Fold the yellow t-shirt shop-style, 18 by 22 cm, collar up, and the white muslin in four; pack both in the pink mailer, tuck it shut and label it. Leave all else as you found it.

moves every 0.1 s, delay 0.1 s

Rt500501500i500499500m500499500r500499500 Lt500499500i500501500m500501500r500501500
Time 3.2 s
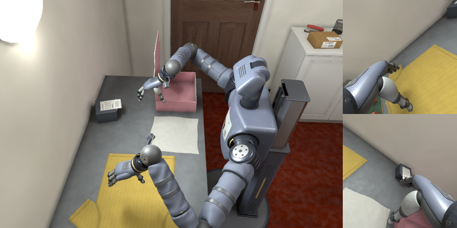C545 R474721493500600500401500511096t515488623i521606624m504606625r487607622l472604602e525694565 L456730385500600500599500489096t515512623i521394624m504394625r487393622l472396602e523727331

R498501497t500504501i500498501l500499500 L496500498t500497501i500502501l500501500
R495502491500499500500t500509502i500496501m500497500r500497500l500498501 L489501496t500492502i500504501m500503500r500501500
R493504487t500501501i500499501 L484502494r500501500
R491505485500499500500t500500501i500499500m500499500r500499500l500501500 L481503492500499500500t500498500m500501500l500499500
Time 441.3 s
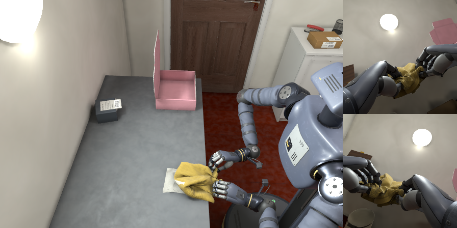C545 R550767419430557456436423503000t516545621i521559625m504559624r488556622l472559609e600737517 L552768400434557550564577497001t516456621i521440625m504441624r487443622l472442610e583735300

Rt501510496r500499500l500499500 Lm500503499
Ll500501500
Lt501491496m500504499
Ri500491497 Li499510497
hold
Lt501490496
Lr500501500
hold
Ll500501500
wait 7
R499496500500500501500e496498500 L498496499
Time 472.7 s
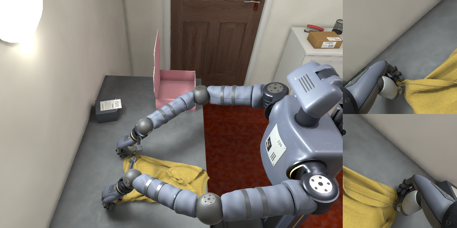C545 R446765440504600500400504504030t515524625i521568625m504569625r488569622l472571610e534705485 L440765381505600500600495495014t515467623i521439625m504437625r487442622l472440609e529696339

R500501500 L500501500r500501500
hold
Rt500499500
Rt500501500i500501500r500498500l500497500 L501501500
Rt501507499i500498500m500499500r500495500l500494500 Lt500502501i500498501m500499500r500498500l500498500
Rt501513497i500495499m500497499 Lt500504501i500496501m500498500r500494500l500494500
Rt502519495i500491498m500495498 Lt500505501i500495501m500497500r500491500l500491500
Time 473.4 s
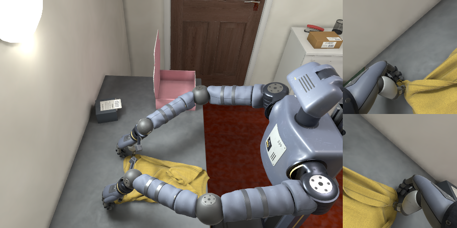C545 R446765440504600500400504504026t515527624i521568625m504568625r488566622l472567610e534705485 L440765381505600500600495495015t515468624i521438625m504437625r487442622l472439609e529696338

R500501500m500495499r500498500l501498500
Rt499491502i500503501m500501501r500503500l501504500 L500502500t500505501i500498500
R500500500t498483505 L500501500
R500501500t498484504i500506502 Lt500505501
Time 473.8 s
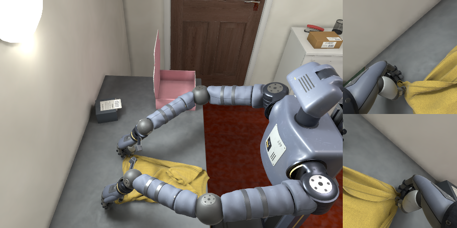C545 R446765440504600500400504504014t516535622i521563624m504564624r488565622l473567610e534706485 L440765381505600500600495495022t515471624i521434626m504434625r487434622l472431609e529696338

Rt499495501r500499500l500498500 Lt500502500i500502500m500502500r500501500l500502500
R500502500t500499500i500499500m500499500r500499500l500498500 L500502500
Rt500503500i500497500m500497500r500497500l500497500 Lt500497500i500503500m500503500r500503500l500503500
Rt501506499i500498500m500499500r500495500l500495500 Lt500494499i500503499m500501499r500506500l500506500
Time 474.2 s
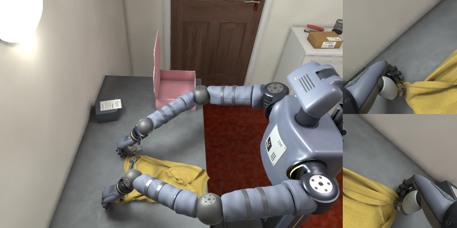C545 R446765440504600500400504504024t515527624i521566625m504566625r488566622l473567610e534706485 L440765381505600500600495495022t515472624i521435626m504436625r487434622l472433609e529696338

Rt501513497i500495499m500498499 Lt500497500i500502500m500501500r500502500l500501500
Rt502518494i500492497m500496498r500496500l500496500 L499502500t501495499i500504499m500502500r500506499l501506500
Rt501516495i500492497 Lt500498500i500502500r500500499l501500500
Lt500495499i500502499r500504500l500504500
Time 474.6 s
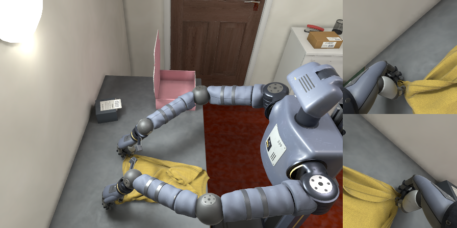C545 R446766440504600500400504504004t516542621i521559623m504562624r488560622l473562610e534706485 L440765381505600500600495495015t515468624i521439625m504438625r487440622l472438609e529696338

Lt500499500i500499500r500498500l500498500
Ri500496499m500498500r500499500l500499500 Lt501496499i500502500m500502500r500504500l500504500
R500501500 Lt501491497i500505499m500503499
Rt501505498i500495499r500498500l500498500 Lt501489496i500507498m500504498
Rt501504499m500499500 Lt501493498i500504499m500502499r500502500l500502500
